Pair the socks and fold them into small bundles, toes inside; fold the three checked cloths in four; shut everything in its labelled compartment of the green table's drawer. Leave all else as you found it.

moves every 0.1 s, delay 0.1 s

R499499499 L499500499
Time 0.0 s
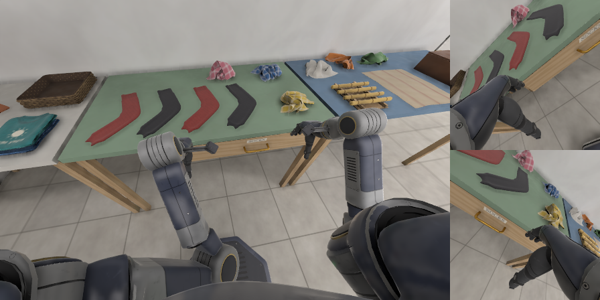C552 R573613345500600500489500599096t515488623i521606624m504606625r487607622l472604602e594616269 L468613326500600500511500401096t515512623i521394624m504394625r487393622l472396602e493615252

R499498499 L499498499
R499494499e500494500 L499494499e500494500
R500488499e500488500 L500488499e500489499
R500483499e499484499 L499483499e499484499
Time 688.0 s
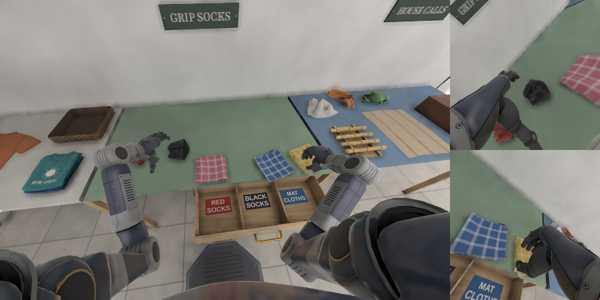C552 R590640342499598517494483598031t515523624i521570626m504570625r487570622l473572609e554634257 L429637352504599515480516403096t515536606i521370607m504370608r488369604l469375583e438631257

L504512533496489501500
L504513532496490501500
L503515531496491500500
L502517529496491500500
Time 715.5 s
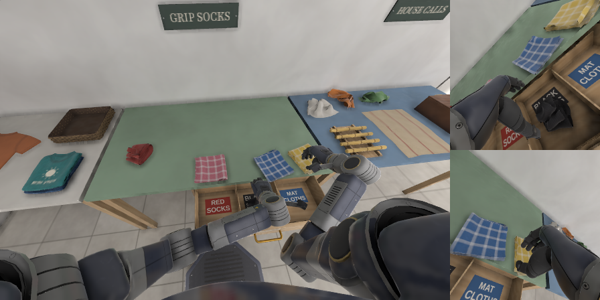C552 R590640342499598517494483598031t515523624i521570626m504570625r487570622l473572609e554634257 L541666314500600503499503400096t515512623i521395624m504394625r487394622l472397603e466627261

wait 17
L492494501501499500500t500501500i500499500m500499500r500499500l500498499
L483488502t500510495i500491495m500490495r500492495l500491494
L473483504t501515492i500485491m500484490r500483489l500486489
L467479505501500500500t502520487i500479485m500478484r500480486l497481482
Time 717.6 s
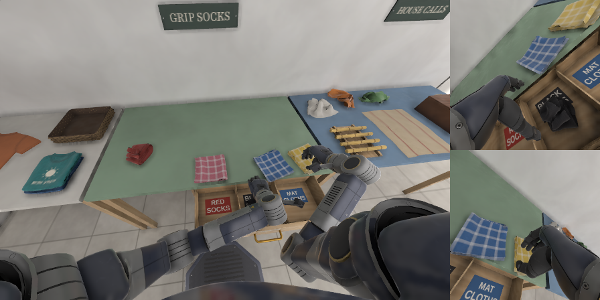C552 R590640342499598517494483598031t515523624i521570626m504570625r487570622l473572609e554634257 L536663314500600504499504400096t515517620i521390622m504389623r487389619l472392600e463628260

L463479506502499500500t505516488i500485488
L462480507t503509493i500490491r500493494
L461483508501499500500t502506495r500496496
L460486508l499497496
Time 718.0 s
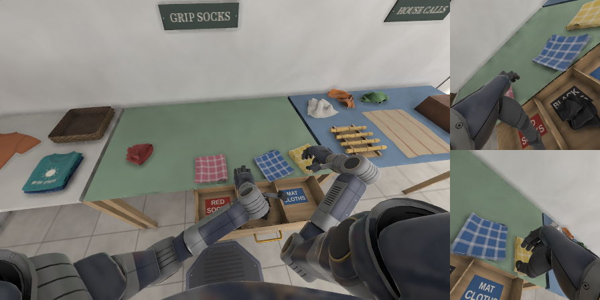C552 R590640342499598517494483598031t515523624i521570626m504570625r487570622l473572609e554634257 L520654318501600506500506400096t519536610i521371608m504370608r487371607l470378587e455631255

L458489509501499501500t495500498
L456490510t496500499
L455492510
L454493510
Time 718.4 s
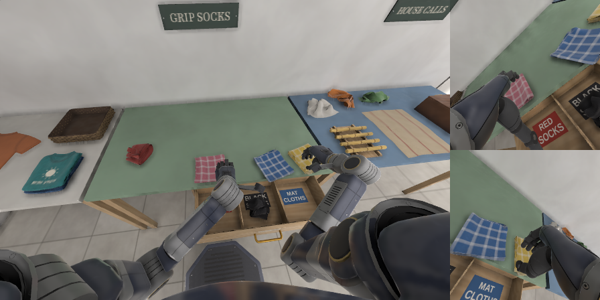C552 R590640342499598517494483598031t515523624i521570626m504570625r487570622l473572609e554634257 L502649323500600507501507400096t515537607i521370607m504370608r487369604l470377586e448633248

L452493512500499500500
L451493512
L451493512
L450493513501499500500
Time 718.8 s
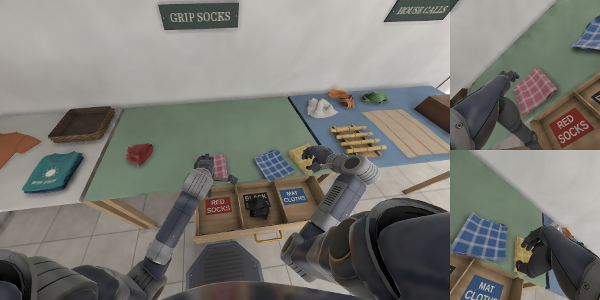C552 R590640342499598517494483598031t515523624i521570626m504570625r487570622l473572609e554634257 L481646328500600506502506400096t515537607i521370607m504370608r487369604l470377586e445634241

L450494514
L450495514500499500500
L449495514
L450495515500499501500
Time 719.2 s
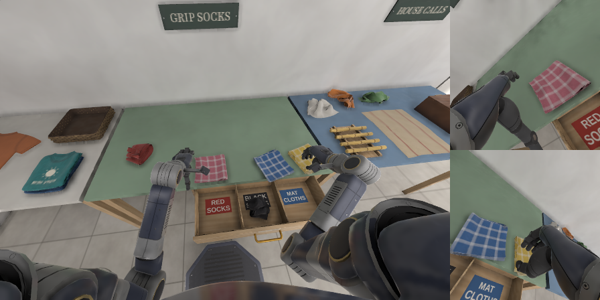C552 R590640342499598517494483598031t515523624i521570626m504570625r487570622l473572609e554634257 L459644335500600507503507400096t515537607i521370607m504370608r487369604l470377586e445634240

L451496515
L451496515501499500500
L452496516
L453496516500499500500
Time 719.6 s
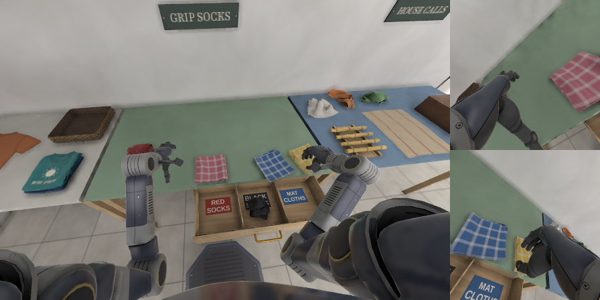C552 R590640342499598517494483598031t515523624i521570626m504570625r487570622l473572609e554634257 L437642342500600507504507400096t515537607i521370607m504370608r487369604l470377586e445634246

L455497516
L456498516
L458498516501499501500
L461499516
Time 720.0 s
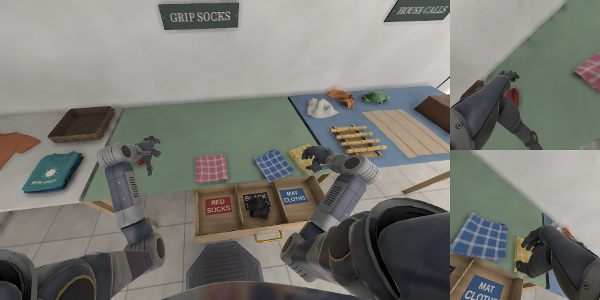C552 R590640342499598517494483598031t515523624i521570626m504570625r487570622l473572609e554634257 L418641350500600506505506400096t515537607i521370607m504370608r487369604l470377586e442631258

L463500516500498500500
L464501517499498500500
L465503517499499500500
L466505518499499500500
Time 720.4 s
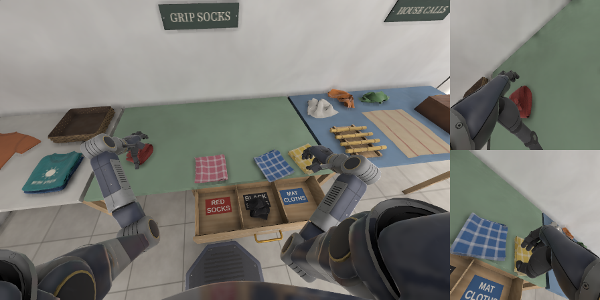C552 R590640342499598517494483598031t515523624i521570626m504570625r487570622l473572609e554634257 L401642358500600505507505400096t515537607i521370607m504370608r487369604l470377585e436627269

L468507518499499501500
L469508518499499501500
L471508519499498500500
L473508518
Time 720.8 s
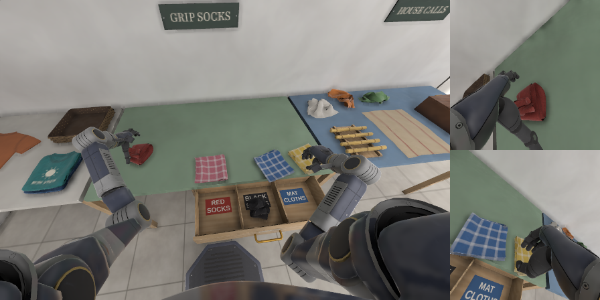C552 R590640342499598517494483598031t515523624i521570626m504570625r487570622l473572609e554634256 L387646367500600503508503400096t515537607i521370607m504370608r487369604l470376585e429620278

L479507514500499501500
L485505510
L493503505500500501500
L498500501
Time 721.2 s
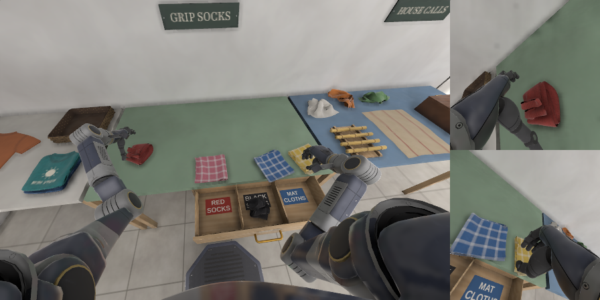C552 R590640342499598517494483598031t515523624i521570626m504570625r487570622l473572609e554634256 L379649373500600502509502400096t515537607i521370607m504370608r487369604l470376585e423614284

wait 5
L501499499
hold
hold
hold
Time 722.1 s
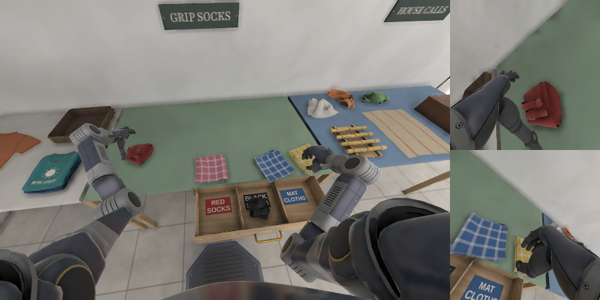C552 R590640342499598517494483598031t515523624i521570626m504570625r487570622l473572609e554634256 L379649373500600502509502400096t515537607i521370607m504370608r487369604l470376585e423613284

L501505502500502500500
L501510505500504500500
L501515508500507500500
L501518509500509500500
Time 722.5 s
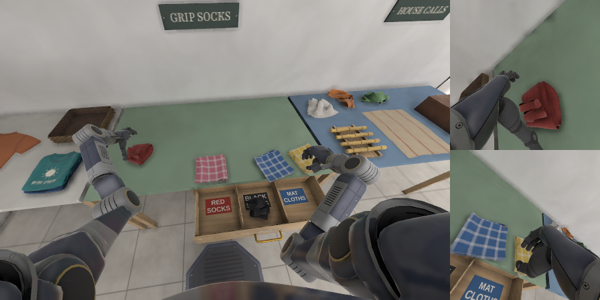C552 R590640342499598517494483598031t515523624i521570626m504570625r487570622l473572609e554634256 L379652375500600502505502400096t515537607i521370607m504370608r487369604l470376585e422613285

L501521506500509500500
L501521504501508500500
L501522501
L500522499
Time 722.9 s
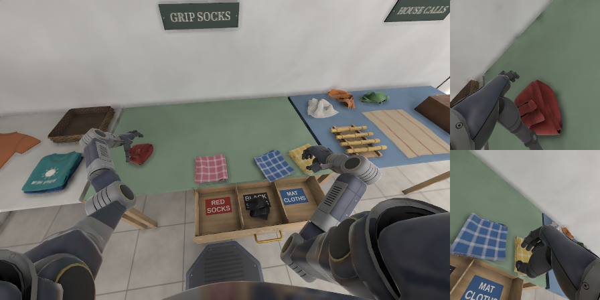C552 R590640342499598517494483598031t515523624i521570626m504570625r487570622l473572609e554634256 L380662378500600502492502400096t515537607i521370607m504370608r487369604l470376585e419608288

L500520499
L500516499
L501513499
L501511499
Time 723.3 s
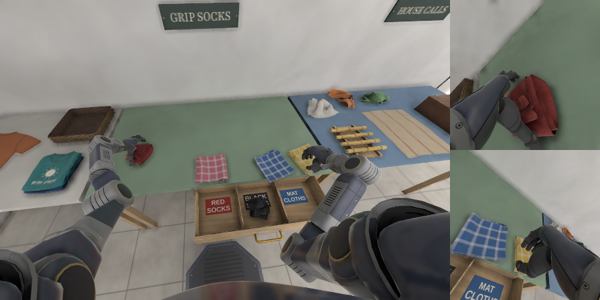C552 R590640342499598517494483598031t515523624i521570626m504570625r487570622l473572609e554634256 L379670378500600502493502400096t515537607i521370607m504370608r487369604l470376585e417607288

L500508499
L500504499
L501501499
hold
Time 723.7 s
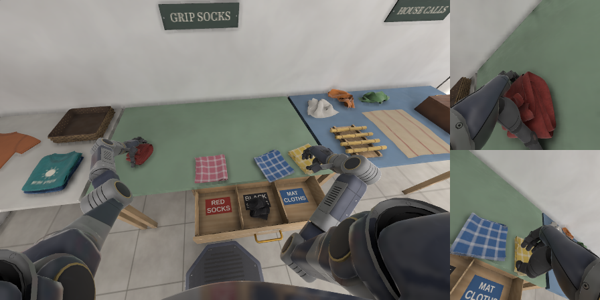C552 R590640342499598517494483598031t515523624i521570626m504570625r487570622l473572609e554634256 L379674378500600502493502400096t515537607i521370607m504370608r487369604l470376585e417606289

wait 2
L500498499t500496504i500506505m500505504r500505504l502505506
L500497499t500488509i500513510m500512510r500512510l502511511
L500496498t500488509i500513510m500512510r500512510l502511511
L501496498t500490507i500513509m500512509r500512509l501511509
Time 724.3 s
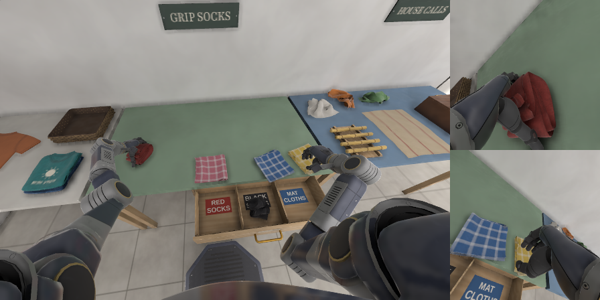C552 R590640342499598517494483598031t515523624i521570626m504570625r487570622l473572609e554634256 L379673378500600502493502400096t515530612i521379614m504377615r487377611l471384593e417606289

L501497499t500493504i500513508m500513508r500513508l500511508
L501498499t500495503i500513507m500514507r500513506l500510507
L501499498t500495503i500514505m500515505r500513504l500509506
L501499497t500495503i500513502m500515502r500511501l501508504
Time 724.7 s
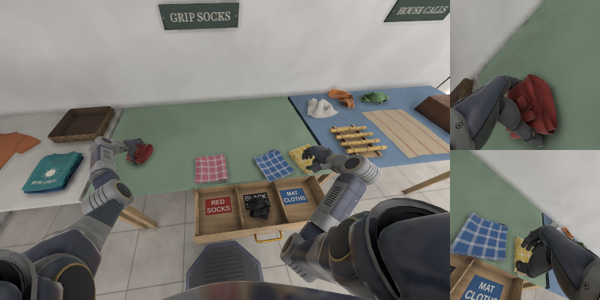C552 R590640342499598517494483598031t515523624i521570626m504570625r487570622l473572609e554634257 L379671378500600503493503400096t515521618i521394624m504388623r487393621l472396603e417607288

L501499497t500491504i500510500m500514501r500513500l501507503
Lt500489505i500511500m500511501r500512500l500507503
L501499498t500488503i500512500m500514501r500513500l500502501
L501498498t500490502i500513500m500513500r500513500l500508503
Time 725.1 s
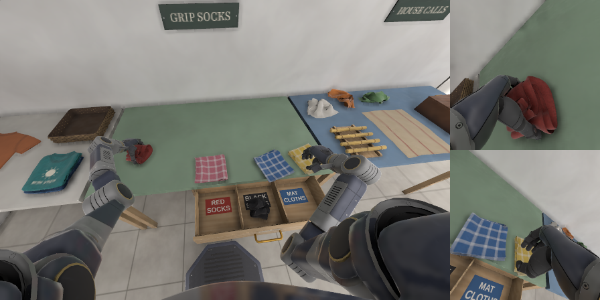C552 R590640342499598517494483598031t515523624i521570626m504570625r487570622l473572609e554634256 L379670378500600503493503400091t515512623i521409625m504402625r487409621l472406607e417607288

Lt500490501i500512500m500512500r500512500l500515502
L500499499t500486500i500512500m500512500r500512500l500516501
Lt500487500i500512500m500512500r500512500l500511500
L500499499t500487500i500512500m500512500r500512500l500510500
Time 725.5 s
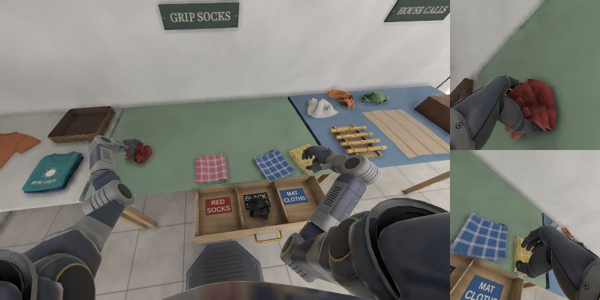C552 R590640342499598517494483598031t515523624i521570626m504570625r487570622l473572609e554634257 L379670378500600502493502400062t515498624i521424625m504419625r487424621l472422609e417608288

Lt500487500i500505500m500512500r500505500l500505500
Lt500487500i500505500m500510500r500504500l500504500
Lt500487500m500505500l500504500
Lt500488500m500503500
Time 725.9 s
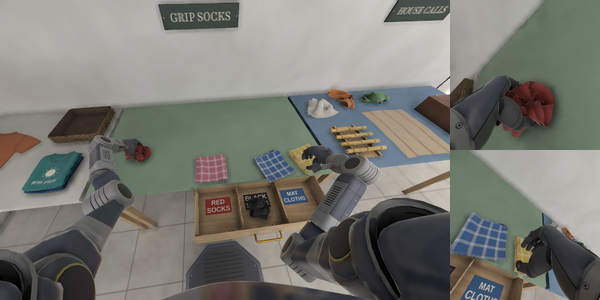C552 R590640342499598517494483598031t515523624i521570626m504570625r487570622l473572609e554634256 L379670378500600502493502400037t515485624i521433626m504433625r487433622l472429609e417607288

Lt500488500
Lt500495499i500505499m500503499r500507500l500508500
Lt500490498i500509498m500506499r500509500l500509500
Lt501487497i500511498m500507499r500508500l500508500
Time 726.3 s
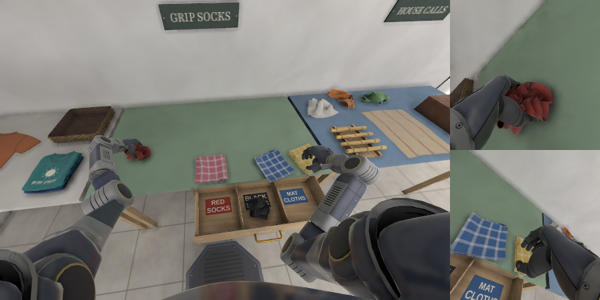C552 R590640342499598517494483598031t515523624i521570626m504570625r487570622l473572609e554634257 L379670378500600502493502400026t515477624i521436625m504435625r487437622l472436610e417607288

hold
L501499499t500490498i500507499m500504499r500504500l501503500
Lt500493499m500504499r500504500l501503500
Lt500496499i500505499r501504500
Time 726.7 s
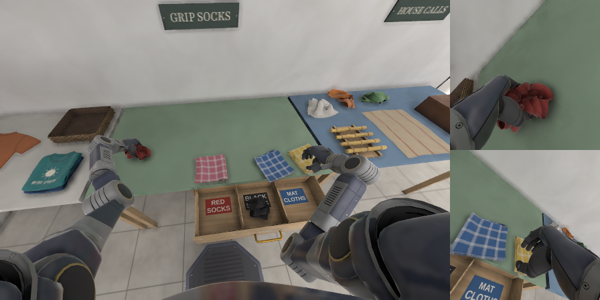C552 R590640342499598517494483598031t515523624i521570626m504570625r487570622l473572609e554634256 L379670378500600502493502400016t516472624i521441625m504440625r487443622l472442610e417607288

Lt500497500m500503500r501504499l500503500
Lt499497500i500504500
Lt499497500i500503500r500503499
Lm500503500r500504500l500502500
Li499504499
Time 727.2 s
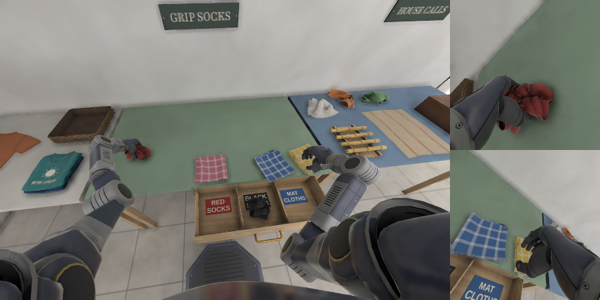C552 R590640342499598517494483598031t515523624i521570626m504570625r487570622l473572609e554634256 L379670378500600502493502400018t516475625i521442626m504442625r487446622l472446610e417607288

Ll500502500
Lr500503499
Li500504499
Lm500502499l500501499
hold
Ll500501500
L500498498
L501495498
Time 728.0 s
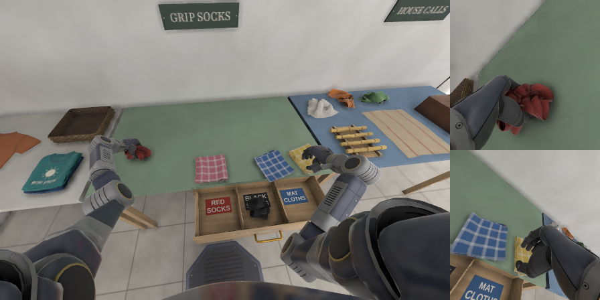C552 R590640342499598517494483598031t515523624i521570626m504570625r487570622l473572609e554634256 L379670378500600502493502400018t516476625i521443626m504443626r487448622l472449609e417607288

L501492498
L502490497501499500500
L502489497
L502489497500499500500
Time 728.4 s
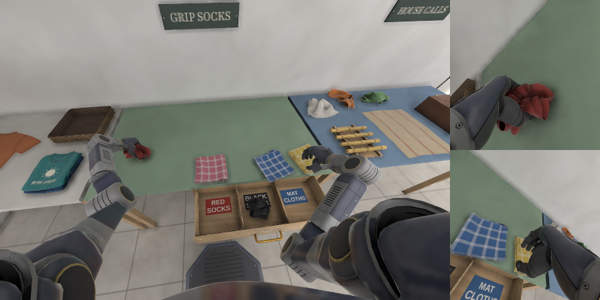C552 R590640342499598517494483598031t515523624i521570626m504570625r487570622l473572609e554634256 L380667377500600502493502400018t516476625i521443626m504443626r487449622l472449609e419609287

L501488497500499500500
L501489497
L502489497501499500500
L502490498
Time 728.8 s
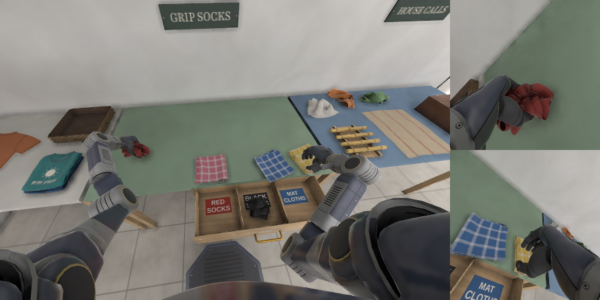C552 R590640342499598517494483598031t515523624i521570626m504570625r487570622l473572609e554634256 L380662376500600503494503400018t516476625i521443626m504443626r487449622l472449609e420611286

L501492498
L501493498500499500500
hold
hold
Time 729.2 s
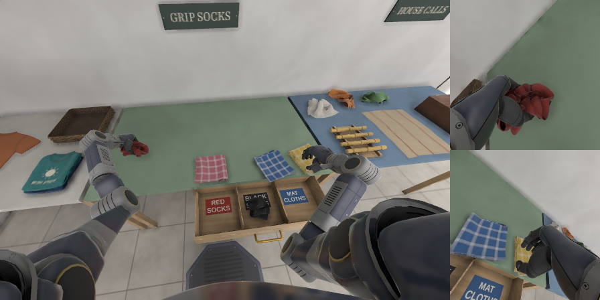C552 R590640342499598517494483598031t515523624i521570626m504570625r487570622l473572609e554634256 L381659376500600504496504400018t515476625i521443626m504443626r487449622l472449609e421612285

hold
L504497496
L509495493
L515493490
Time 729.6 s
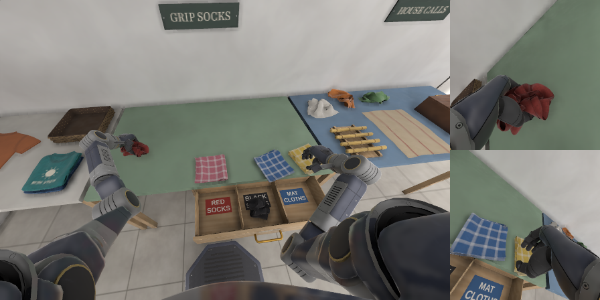C552 R590640342499598517494483598031t515523624i521570626m504570625r487570622l473572609e555634256 L382658375500600503496503400018t515476625i521443626m504443626r487449622l472449609e422613284

L518491488501499500500
L520491486
L521491485
L522492485500499499500
